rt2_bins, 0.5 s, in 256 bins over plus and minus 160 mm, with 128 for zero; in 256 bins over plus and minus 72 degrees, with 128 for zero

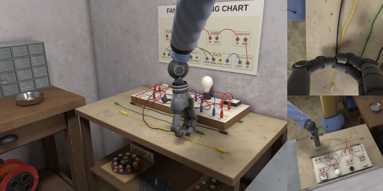R 701 -484 27, 0 -11 -99, 100 -1 0, 2, tips 0 -13 159, 15 12 159, -15 12 160. Base. Camera -93 -909 496, 75 58 -32, 60 -80 -4

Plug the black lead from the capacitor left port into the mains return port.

0 131 130 141 127 127 136 255 128 128 128 128 128 128 128 128 128 128 128 128
